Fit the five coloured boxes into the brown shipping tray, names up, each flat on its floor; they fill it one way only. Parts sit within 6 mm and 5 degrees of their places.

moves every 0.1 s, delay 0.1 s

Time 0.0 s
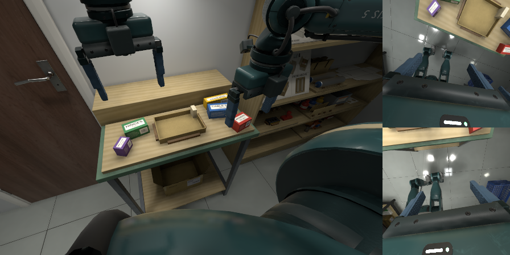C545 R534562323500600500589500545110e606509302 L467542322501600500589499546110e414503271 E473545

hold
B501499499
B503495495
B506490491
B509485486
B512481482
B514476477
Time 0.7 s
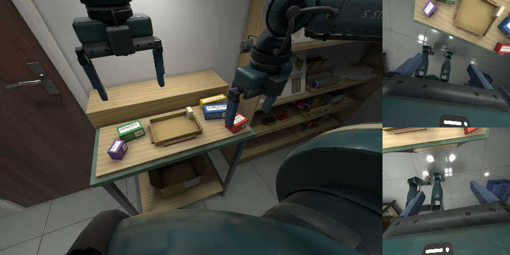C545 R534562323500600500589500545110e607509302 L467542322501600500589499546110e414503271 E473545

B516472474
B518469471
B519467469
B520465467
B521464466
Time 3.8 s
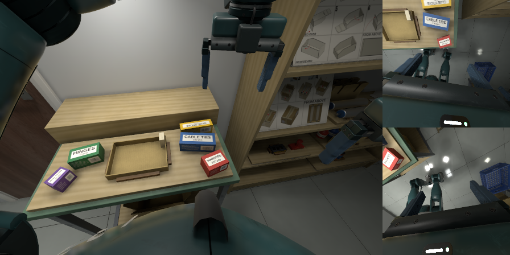C545 R583562283500600500598500483110e628509223 L528542323501600500599499484110e455503313 E509545

E579501
hold
hold
hold
hold
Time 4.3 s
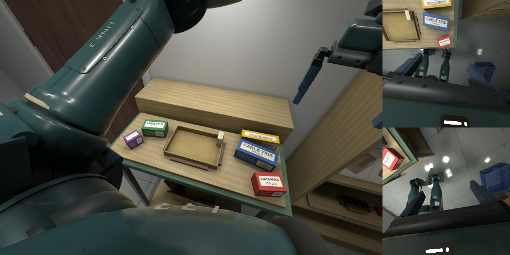C546 R597562245500600500583500444110e614509171 L563542303500600500584499446110e492503324 E533546

hold
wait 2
L500505502500496500500
L499511505500491500500
L498520509500485500500
L498528512500479500468
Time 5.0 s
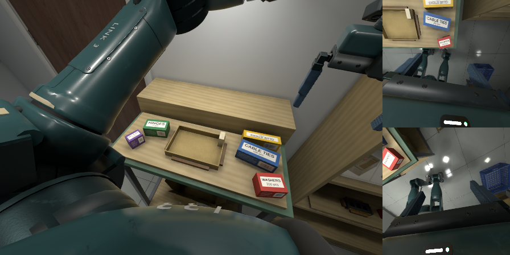C546 R597562244500600500583500444110e613509171 L563544304500600500587499451110e492503324 E534546

L498534514500475500500
L498537516500472500500
L498538516500471500500
L497538516500471500500
L497538517500471500500
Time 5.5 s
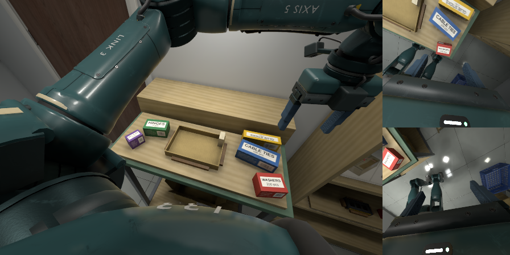C546 R597562244500600500583500444110e613509171 L562563312500600500600500496081e489510330 E534546

L497538516500470500500e496513507
L498538516500470500500e496513506
L498538516500471499500e498512505
L498538517500471499500e498514505
L497537517500471500500e499517505
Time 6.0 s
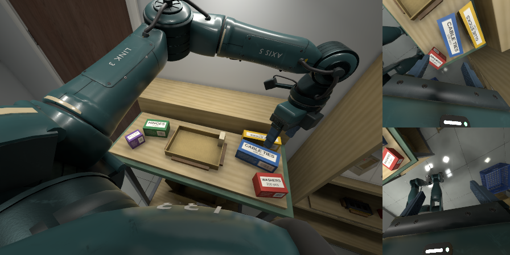C546 R597562244500600500583500444110e613509171 L560584321500600499587500550078e488518333 E534546

L497536515500473500500
L498531513501476500500
L499522509501483500500
L499514506500489500500
L499507503
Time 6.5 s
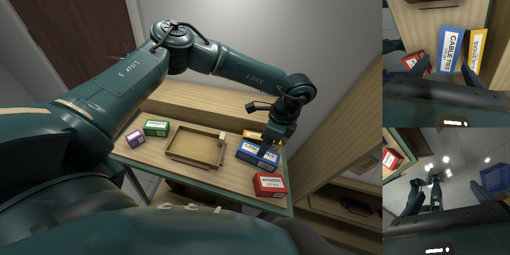C546 R597562244500600500583500444110e613509171 L559601328500600500555500583078e488526335 E534546

hold
hold
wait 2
L500505501
L500511501
L500518501500499500500
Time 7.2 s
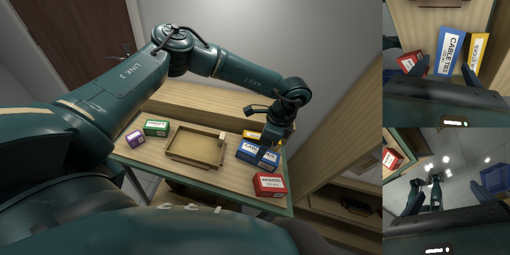C546 R597562244500600500583500444110e613509171 L559604329500600500551500586078e488527336 E534546

L500521501
L499519500
L500513500
L500507500
hold
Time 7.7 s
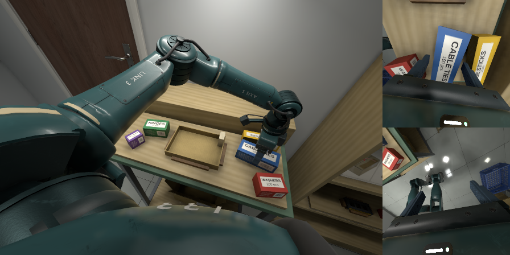C546 R597562244500600500583500444110e613509171 L559613329500600500550500586078e489533335 E534546

hold
L500500500501500500469
hold
hold
hold
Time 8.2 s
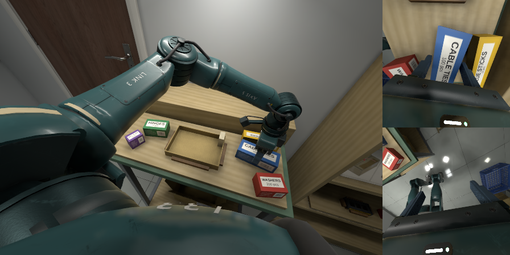C546 R597562244500600500583500444110e613509171 L559614329500600501550499586064e489533335 E534546

hold
hold
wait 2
L500493500
L499485501500501500500
L494473502500504500500
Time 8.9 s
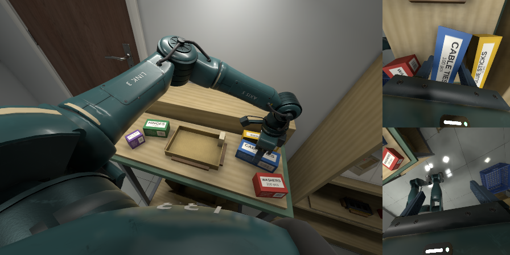C546 R597562244500600500583500444110e613509171 L559613329500600501550500586057e489532335 E534546

L487465503500507500500
L475467507500513500500
L464475510499519500500
L457486512499523500500e457488511
L454495513500525501500
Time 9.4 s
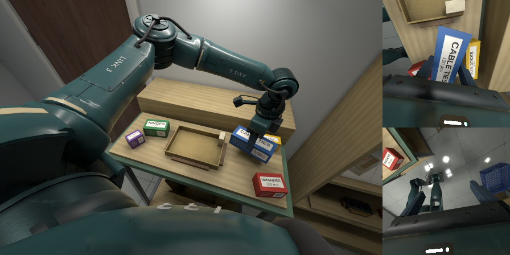C546 R597562244500600500583500444110e613509171 L549597332501600500566499575057e476524339 E534546

L453500513500525501500
L453501512500525501500
L453501512500525501500
L453501513500525501500
L454501513500525500500
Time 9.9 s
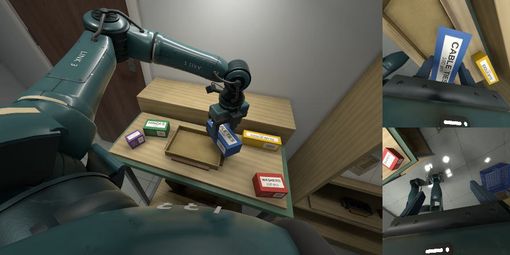C546 R597562244500600500583500444110e613509171 L523597339500600501593499536057e451523343 E534546

L454502513500525500500e454503492
L454502512500525501500
L455503512500525501500
L459507511500523501500
L464511510500519500500
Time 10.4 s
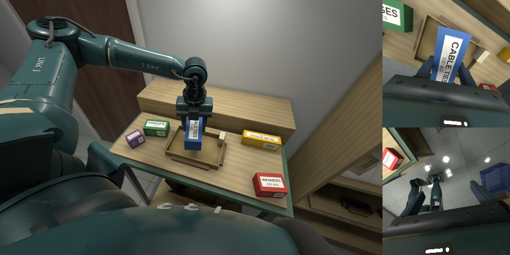C546 R597562244500600500583500444110e613509171 L498598346501600501599499489057e425526338 E534546

L477514506500512500500
L489513503500506501500
L496508501500503501500
hold
hold
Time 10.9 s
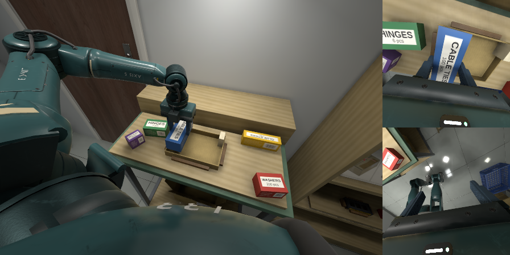C546 R597562244500600500583500444110e613509171 L487604348500600500595500469057e416530334 E534546

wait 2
L500501500500499500500
L500502499
L500504499
L500505499
L500505500
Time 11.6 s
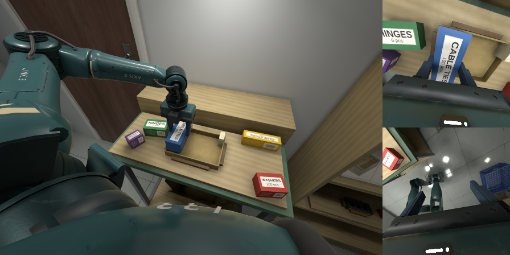C546 R597562244500600500583500444110e613509171 L487605348500600500595500469057e416530334 E534546

L500505500
L500505500
L500505500
L499505500
L499505500
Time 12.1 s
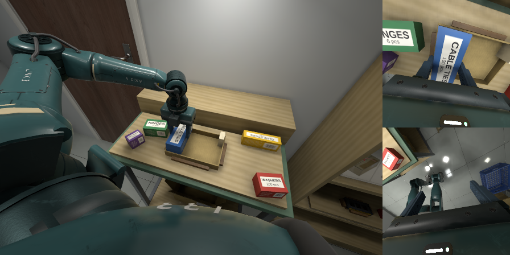C546 R597562244500600500583500444110e613509171 L487608348500600500595500469057e416531334 E534546

L499505500
L499505500
L499505500
L499505500
L500503500
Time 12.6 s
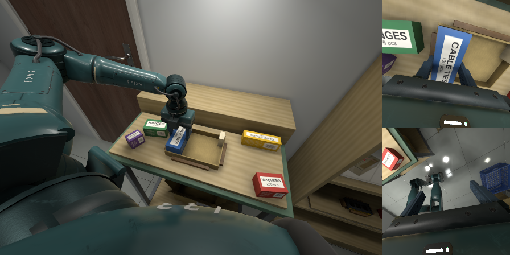C546 R597562244500600500583500444110e613509171 L486611348500600500595500469057e416532335 E534546

L500502500
hold
hold
L500500500500500500510
Le500496500
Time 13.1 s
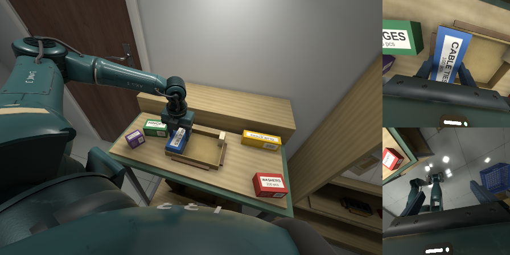C546 R597562244500600500583500444110e613509171 L486613348500600501595500469057e416533335 E534546

hold
hold
hold
hold
L500492500
L499483500500499500500
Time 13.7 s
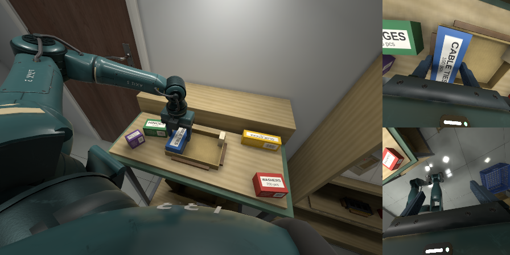C546 R597561244500600500583500444110e613509171 L486612348501600501595500469067e417532335 E534546

L496472500500494500500
L492465500500487500500
L486469500500476500500
L481478501500468500492
L479488501499465500500
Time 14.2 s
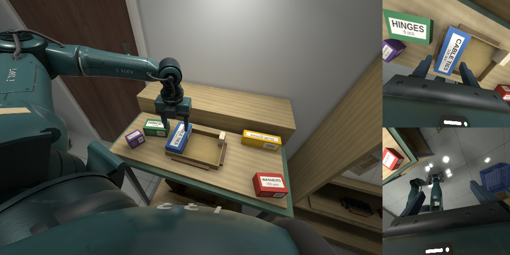C546 R597561244500600500583500444110e613509171 L482598348501600501599499489067e410529331 E534546

L479494500499464500500
L478499500500464501500
L478502500500464501500
L479505500500464500500
L478506500500463500500
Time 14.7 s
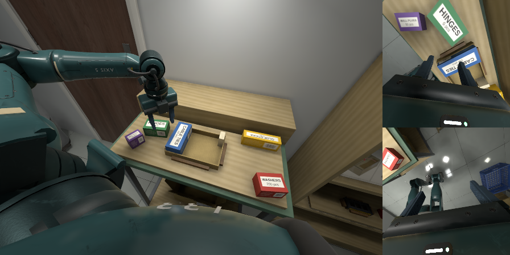C546 R597561244500600500583500444110e613509171 L471595348500600500584500554059e401533323 E534546

L478505500500463500500
L478505501500463500500
L479506500500464500500
L479506500500464500500
L479505500500464500500
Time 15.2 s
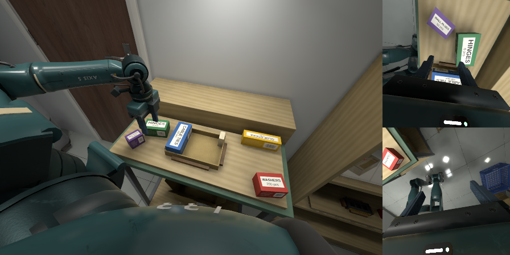C546 R597561244500600500583500444110e613509171 L459598348500600500530500596059e392537314 E534546

L478505500500464500500
L478506500500464500500e490509482
L479506501500464500500e491510483
L480505501500467500500e493510485
L482504500500470500500
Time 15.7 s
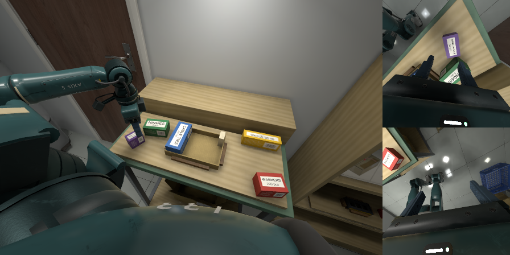C546 R597561244500600500583500444110e613509171 L447601348501600500462500593059e386542305 E534546

L487504500500477501500
L491502500500485501500
L496501500500493500500
hold
L500500500
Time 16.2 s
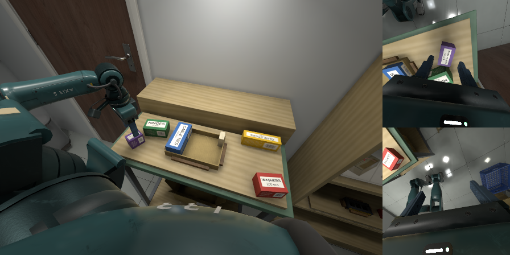C546 R597562244500600500583500444110e613509171 L440603348500600500431500572059e384544300 E534546

hold
L500501500
L500505500
L500511499
L500517499
L500521500
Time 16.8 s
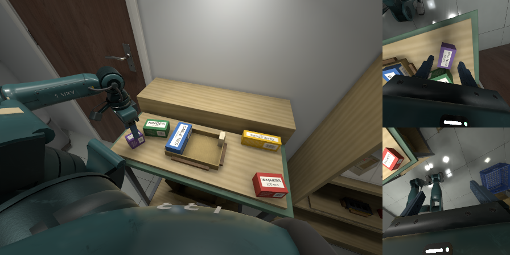C546 R597562244500600500583500444110e613509171 L440606348500600500431500572059e384544300 E534546

L500519500
L500514500
L500507500
L500502500
hold
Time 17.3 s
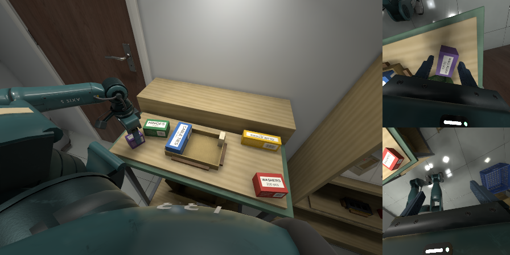C546 R597562244500600500583500444110e613509171 L440614348500600500431500572059e384543301 E534546

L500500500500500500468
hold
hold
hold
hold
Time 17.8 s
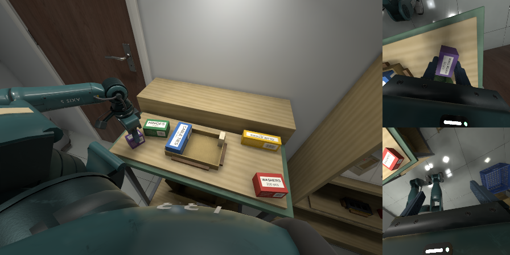C546 R597562244500600500583500444110e613509171 L440614348500600500431500572038e384543301 E534546

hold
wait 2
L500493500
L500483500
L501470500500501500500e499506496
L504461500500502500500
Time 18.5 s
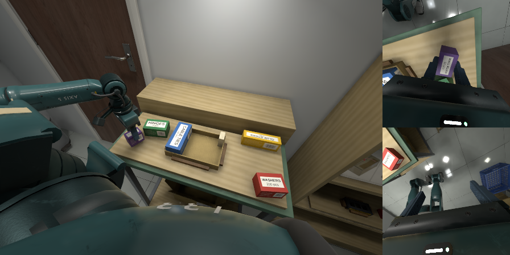C546 R597562244500600500583500444110e613509171 L440609348500600500431500573037e384543301 E534546

L515459500500506500500
L526464501500511501500
L539477501500515501500
L548490501500519500500
L552500501499520500500
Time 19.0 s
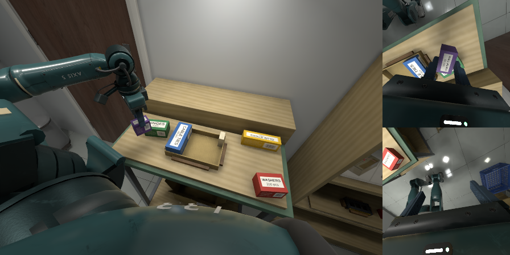C546 R597562244500600500583500444110e613509171 L454591349500600500446499584037e388540309 E534546

L553505501499521499500
L552507501500521499500
L552507501500521499500e544482533
L553507501500521499500e546484530
L552506502501521499500e549488526
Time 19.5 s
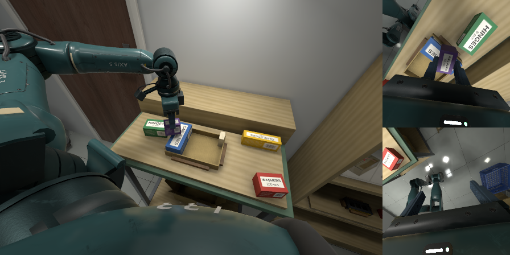C546 R597561244500600500583500444110e613509171 L483594349500600500483500599037e409529330 E534546

L552506501500521499500e548492522
L551506502500520499500e549494518
L548506501500519499500
L544505501500517500500
L533504501500513500500
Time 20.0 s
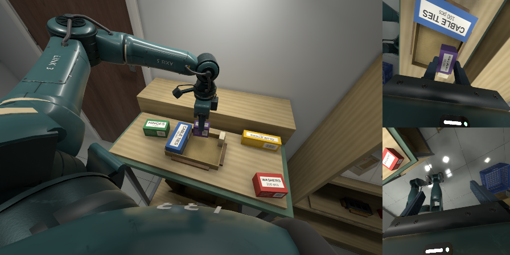C546 R597562244500600500583500444110e613509171 L510597350500600499521501598037e436525341 E534546

L520502501501508499500
L509501501501504499500
L502500500
L500500500
hold
hold
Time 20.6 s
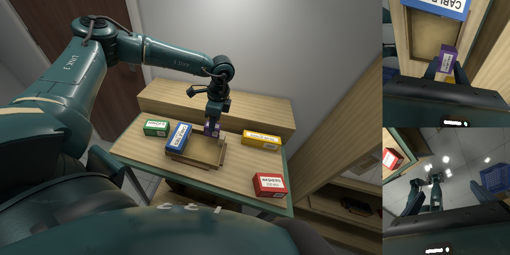C546 R597562244500600500583500444110e613509171 L518598350500600500532500595037e446525343 E534546

hold
L499500500
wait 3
L501501501500500499500
L503504501
L502514500
L501523500
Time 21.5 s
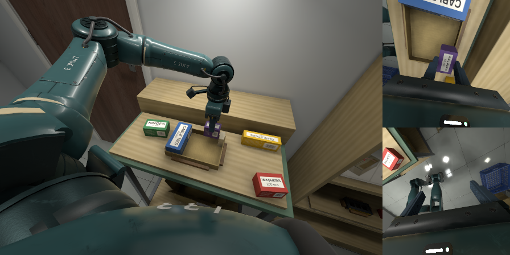C546 R597562244500600500583500444110e613509171 L519600351501600500531500595037e446526343 E534546

L501523501
L502518502
L502512502
L501507501
L500503500500500499500
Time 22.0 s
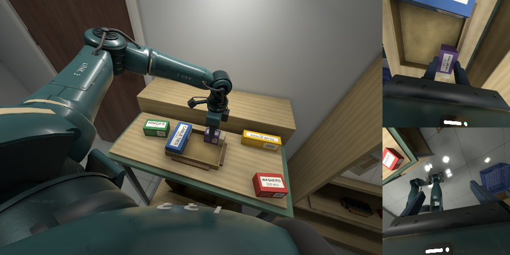C546 R597562244500600500583500444110e613509171 L519610351501600500531500595037e448531344 E534546

hold
hold
L500501500499500500510
hold
L500500500500500500500
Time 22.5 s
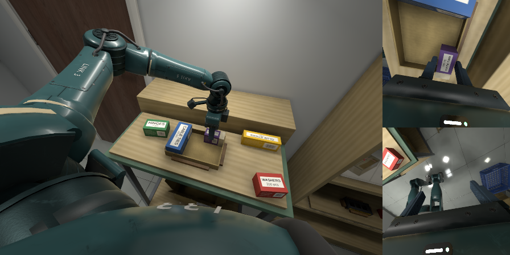C546 R597562244500600500583500444110e613509171 L519610351502600500531500595047e448531344 E534546

hold
hold
hold
L500493499
L501485498500501500500
L505477493500505500500
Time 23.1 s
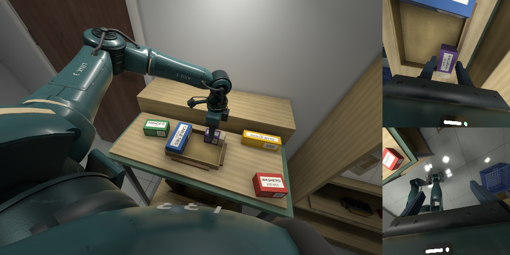C546 R597562244500600500583500444110e613509171 L519608351501600500531500595047e448531344 E534546

L511472487500510500500
L519476478500517501500e516486499
L524485470500523501540e525489499
L527496466500526500540e528496499
L528502465500526500540e532500498
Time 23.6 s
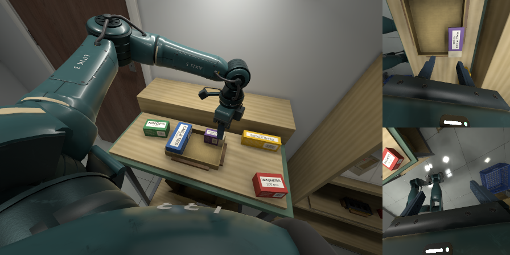C546 R597562244500600500583500444110e613509171 L528597340501600500558500582056e454525343 E534546

L528505465500526500539
L529505464500527500500
L528506464500527500500
L528506465500526500500
L528505466500526500500
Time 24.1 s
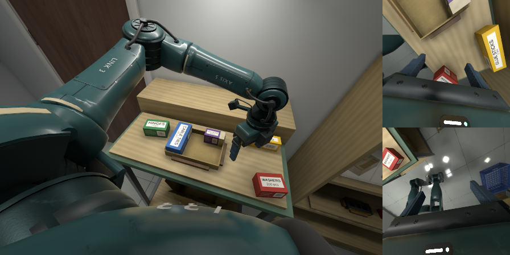C546 R597562244500600500583500444110e613509171 L544600320500600500590500543099e472526341 E534546

L528505465500526500500
L526505468500524500500
L522505472500521500500
L516503479500515500500
L511502487500510500500
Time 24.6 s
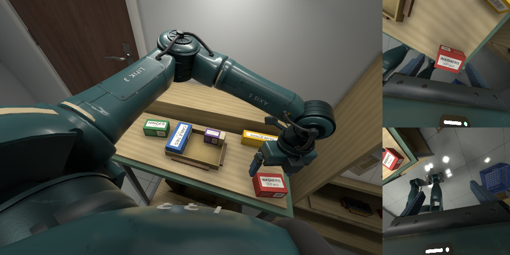C546 R597562244500600500583500444110e613509171 L557603304499600500600501500099e491530334 E534546

L505501494
hold
L500500500
hold
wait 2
L500505500
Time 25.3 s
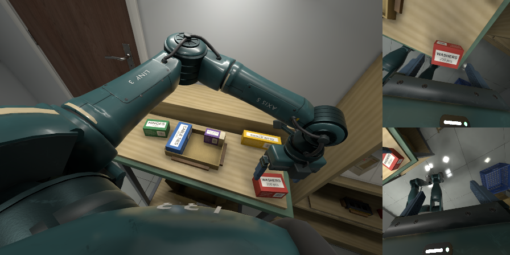C546 R597562244500600500583500444110e613509171 L560603301499600500600501494099e494530332 E534546

L501511500e502503499
L501518500500500499500e502505499
L501521500e501510500
L500519500
L500513500
